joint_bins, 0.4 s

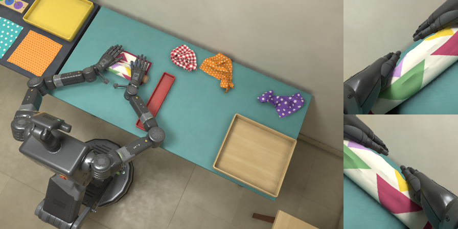R joints 72 32 -78 91 5 -48 72, 678 -80 -3, 50 11 -86, 84 18 52, 30, tips 56 104 75, 26 144 97, 4 153 102, -18 145 97, -40 124 84. L joints 66 30 -69 90 5 -48 65, 679 81 -3, 50 -11 -86, -84 18 -51, 29, tips 55 -104 74, 27 -143 97, 4 -153 102, -18 -145 98, -40 -121 88. Torso joints 188. Base. Camera 75 -577 1626, 26 11 -96, 42 -91 1

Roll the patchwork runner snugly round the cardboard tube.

124 132 129 139 125 121 129 81 129 127 128 128 128 128 128 128 128 128 128 128 128 128 128 124 132 129 139 125 122 130 77 128 128 128 128 128 128 128 128 128 128 128 128 128 128 128 128 128 128 128
